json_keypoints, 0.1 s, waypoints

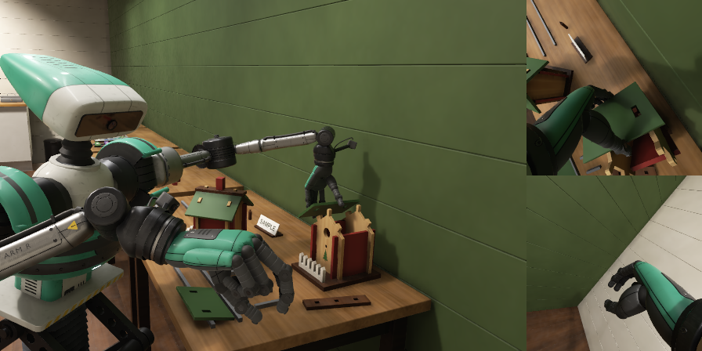R 596 -284 295, 54 7 -84, 83 11 55, 25, tips 15 27 125, 24 67 126, 7 67 125, -10 40 66, -21 39 59. L 527 543 174, 41 -37 -83, 61 -57 55, 96, tips 14 10 124, 22 -107 124, 4 -103 125, -13 -104 122, -28 -99 105. Base. Camera 748 -763 576, -31 92 -23, 95 32 2
{"right": {"points": [530.4, -292.6, 395.3, 577.2, -286.5, 282.7, 614.2, -281.7, 307.3], "thumb": [15.2, 26.9, 124.7], "index": [23.5, 66.8, 125.9], "middle": [6.5, 66.5, 125.4], "ring": [-10.2, 40.2, 65.8], "little": [-21.2, 39.3, 59.3]}, "left": {"points": [477.7, 587.3, 274.0, 561.9, 509.7, 205.8, 491.3, 575.8, 141.9], "thumb": [14.5, 10.2, 123.5], "index": [21.6, -106.5, 123.9], "middle": [4.1, -103.0, 125.3], "ring": [-12.7, -103.8, 121.6], "little": [-28.2, -99.4, 105.0]}, "base": [0.0, 0.0, 0.000]}

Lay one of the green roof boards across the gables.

{"right": {"points": [531.3, -292.5, 395.3, 578.0, -286.4, 282.7, 615.1, -281.5, 307.2], "thumb": [15.3, 26.6, 124.7], "middle": [6.5, 66.7, 125.3], "ring": [-10.3, 41.2, 64.4], "little": [-21.5, 39.3, 58.7]}, "left": {"points": [484.5, 576.5, 267.0, 566.0, 504.4, 194.1, 501.2, 564.8, 137.6], "thumb": [14.5, 0.7, 126.5], "index": [21.7, -101.7, 125.6], "middle": [4.0, -99.7, 125.4], "ring": [-12.6, -101.0, 122.7], "little": [-28.2, -99.4, 105.1]}, "base": [-0.4, 0.2, 0.000]}
